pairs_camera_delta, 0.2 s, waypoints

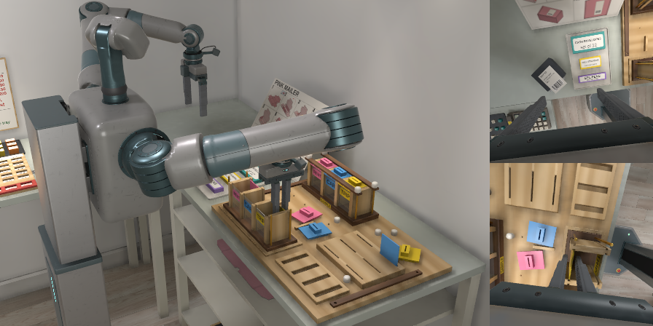R 108 147 1796, 1 89 45, -89 21 -41, 20. L -178 -205 2143, 1 90 44, 46 39 -80, 128. Base. Camera 1040, -1 -89 -45

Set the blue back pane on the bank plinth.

R: position x=-1 y=-22 z=-12 rotation rx=+0.1 ry=+0.0 rz=+0.0 | L: position x=+0 y=+0 z=+0 rotation rx=+0.1 ry=+0.0 rz=+0.0 | base forward=+0 left=+0 turn_left=+0.0
